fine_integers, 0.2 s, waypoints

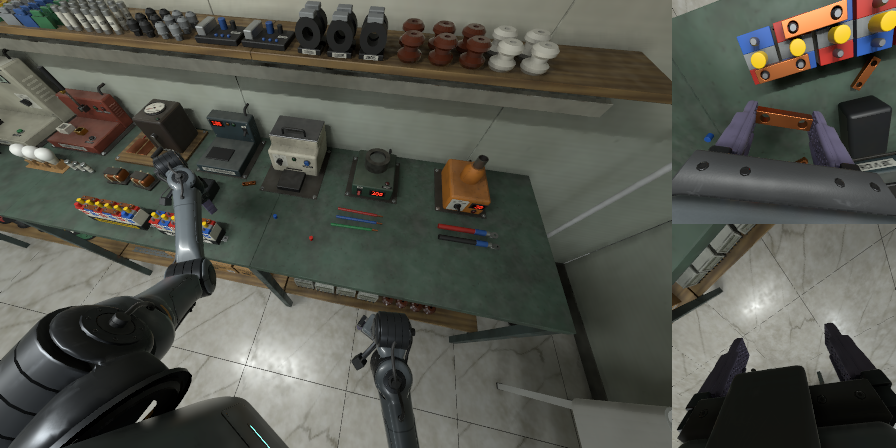R 321 -24 986, 0 0 -100, 0 -100 0, 94. L 308 724 1020, 1 0 -100, 1 100 0, 61. Base. Camera 213 41 1713, 40 31 -86, 60 -80 0
32051,-2437,98636,-31407,2,2,9400,30754,72400,101974,185,31330,-49,6097,0,0,0

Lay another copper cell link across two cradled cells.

32055,-2417,98616,-31415,1,-1,9400,26683,75699,102963,-3244,31234,-31,5112,-6,-2,0
